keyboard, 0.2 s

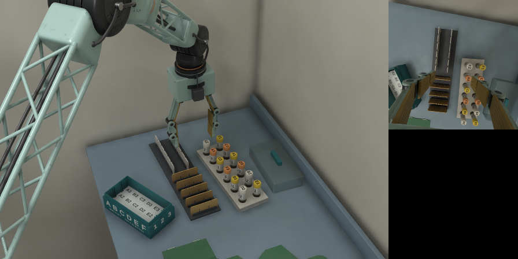R -33 1020 1229, 0 100 -1, 93 0 38, 109. Base. Camera 1165, -2 63 78, 100 3 0

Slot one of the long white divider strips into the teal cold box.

> a40 f15 w18 x33
